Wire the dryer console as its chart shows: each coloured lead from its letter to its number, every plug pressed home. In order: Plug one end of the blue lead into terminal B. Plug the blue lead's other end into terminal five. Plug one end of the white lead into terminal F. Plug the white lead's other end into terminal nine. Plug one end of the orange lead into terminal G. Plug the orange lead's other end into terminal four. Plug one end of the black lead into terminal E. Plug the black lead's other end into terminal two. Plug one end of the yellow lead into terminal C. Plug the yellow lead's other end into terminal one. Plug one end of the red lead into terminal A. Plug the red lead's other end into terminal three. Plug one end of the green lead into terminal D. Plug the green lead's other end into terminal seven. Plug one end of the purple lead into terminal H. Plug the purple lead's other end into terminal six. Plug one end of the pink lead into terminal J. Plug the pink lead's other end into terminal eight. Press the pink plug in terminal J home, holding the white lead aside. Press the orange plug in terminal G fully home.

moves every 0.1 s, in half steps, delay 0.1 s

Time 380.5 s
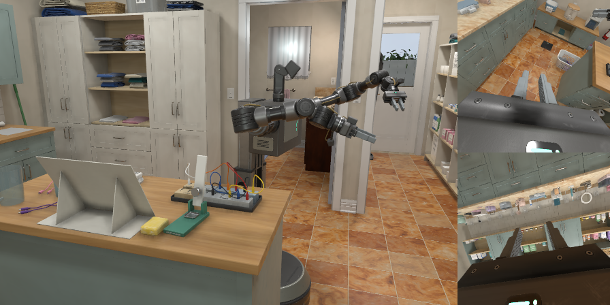C514 R640572591589534469533500594050e515557612 L727564732498553415400500503021e695551837

B499500505
B496500502
B490500503
B481500506
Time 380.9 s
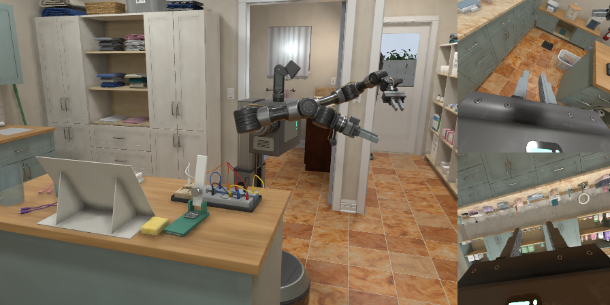C514 R642572592589534470532500595050e518557611 L727564734498553416400500502021e693551840

B473500510
B465500513
B459500516
B452499518
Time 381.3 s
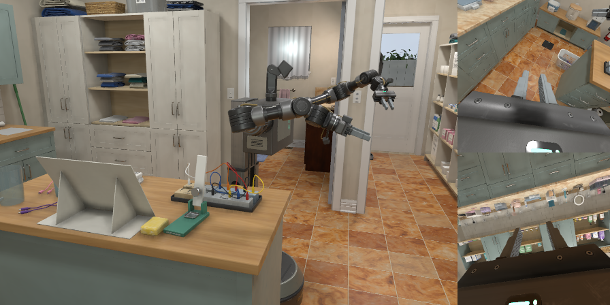C514 R636572601590534473529500596050e512557615 L716564745501553415400500499021e682551848

R498500501 B446499520
R497498503 L495496504 B442499521
L497498503 B437499522
B433499525
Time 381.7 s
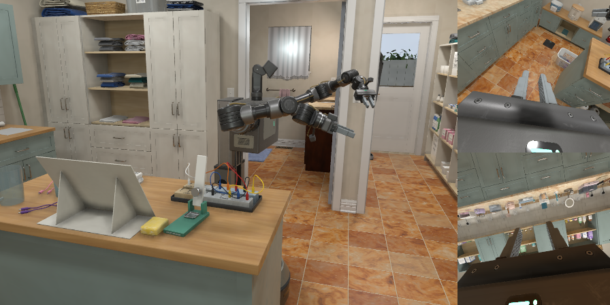C514 R625572617591534479523500597050e501557624 L697564766506553416400500493021e657551866

B429498525
B428498526
B428498525
R500500500 B428498525
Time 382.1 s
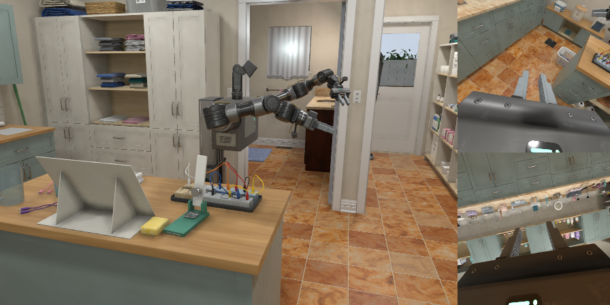C514 R609572637593534486515500599050e486557633 L669564791512553416401500485021e623551887

B429498525
B430498524
B434499523
B436499522
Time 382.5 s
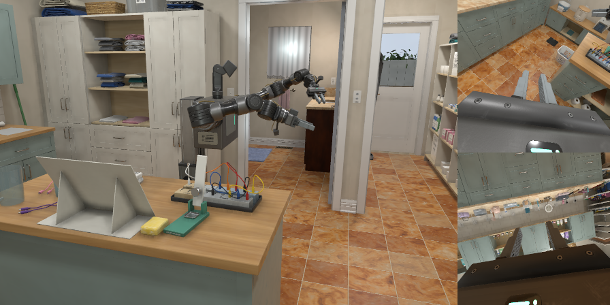C514 R592572655594534493508500600050e469557642 L640564814519553417403500478021e586551906

B441499521
B445499521
B452499518
R501502497 L503502497 B458499515
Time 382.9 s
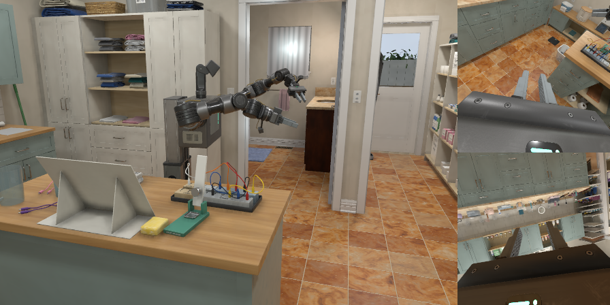C514 R577572669594534499502500600050e455557649 L615563830524553419404500472021e554551919

B465499512
B472500509
B480500506
B488500504
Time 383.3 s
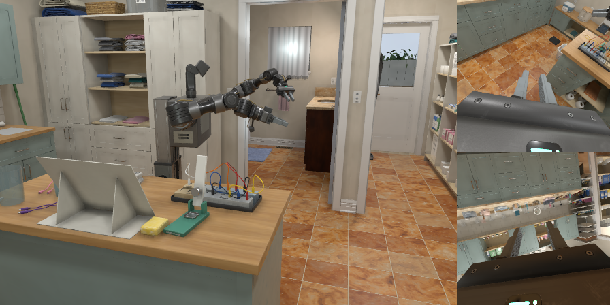C514 R567572676594534502498500600050e445557652 L600563838527553420405500468021e534551926

hold
B500500496
L504502500 B500500488
B500500480
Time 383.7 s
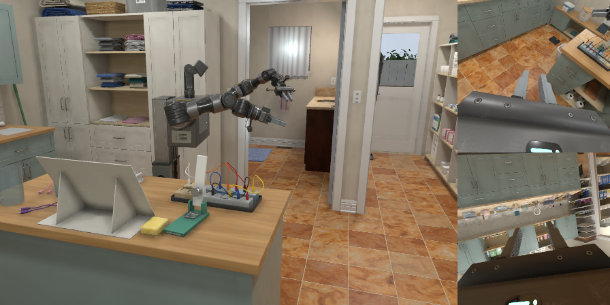C514 R566572676594534501498500600050e443557653 L599564838526553420405500469021e531551927

B500500472
R495498498 L497496497 B500500465
L500500496 B500500457
R499500498 B500500451
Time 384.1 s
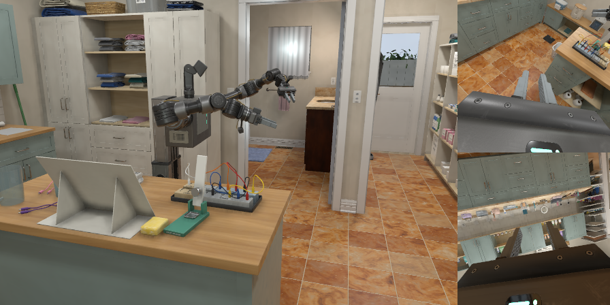C514 R552572664594534493507500600050e430557652 L600563823519553418403500477021e540551919

R499500498500502500500 B500500444
B500500437
B500500433
R497500499 B500500429
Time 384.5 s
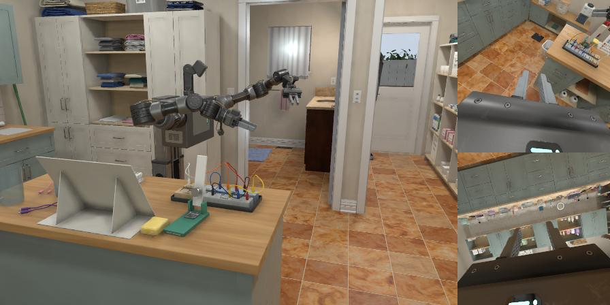C514 R525572645591534476525500597050e404557654 L599564793504553416400500495021e556551899

R497500499 L499500498 B500500426
B500500422
B500500417
R497500499 L497498499 B500500416
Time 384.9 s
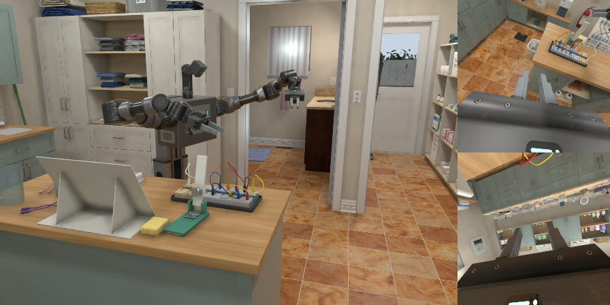C514 R485572628583534456547500589050e370557664 L591564755485553417401500517021e571551869

B500500416
B500500415
B500500416
B500500417
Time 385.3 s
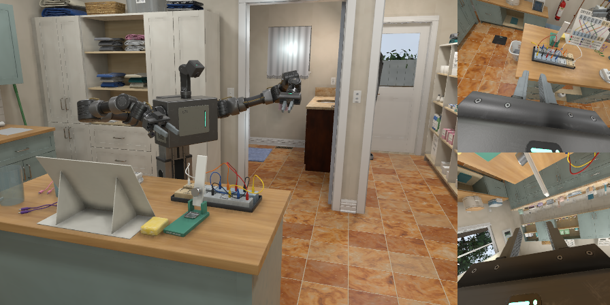C514 R436572619570534437567500574050e334557683 L570564715465553423409500541021e581551831

B500500419
B500500422
B500500425
B500500430
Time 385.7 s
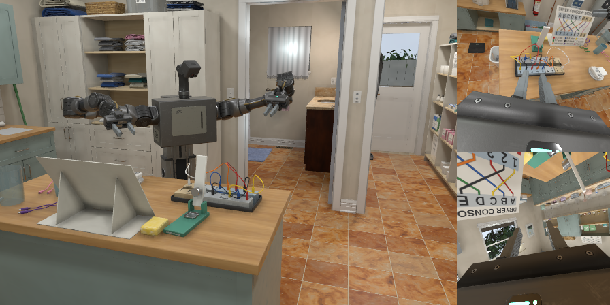C514 R390572623553534422583500556050e305557710 L543564684448553434421500562021e581551794

B500500434
R503498501 L503500503 B500500439
B500500445
B500500451
